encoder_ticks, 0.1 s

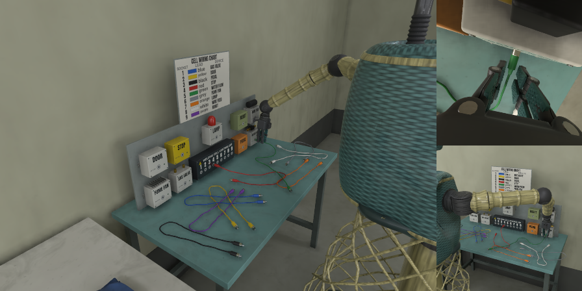R joints 96 52 46 72 -74 -48 14, 833 -561 57, 12 0 -99, 0 -100 0, 23. Torso joints 756. Base. Camera -26 971 775, 58 -71 -40, -79 -61 -3
3142,2643,2576,2872,1208,1498,2206,23,756,0,0,2048

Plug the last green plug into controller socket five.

3149,2646,2574,2877,1208,1495,2208,23,756,0,0,2048
